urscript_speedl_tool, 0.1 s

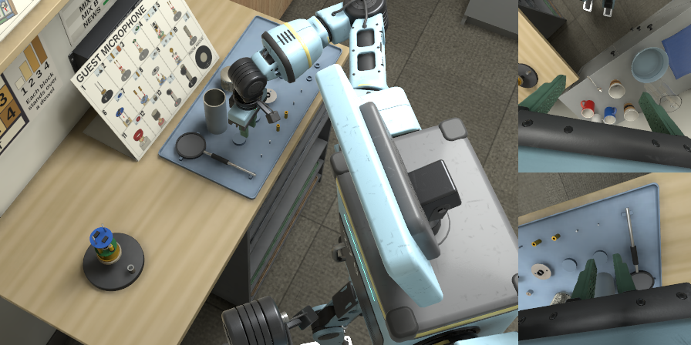R -21 1336 891, 0 100 1, -50 1 -87, 26. L -2 1010 222, 0 100 0, 24 0 -97, 110. Base. Camera 1464, 1 87 49, 100 -1 0

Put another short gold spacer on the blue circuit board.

speedl(in_tool([0.072, -0.241, 0.098, 0.00, 0.00, 0.00]), a=5) # right
rq_move(195) # right
speedl(in_tool([0.000, 0.000, 0.000, 0.00, 0.00, 0.00]), a=5) # left
rq_move(0) # left
set_base([0.000, 0.000, 0.00])
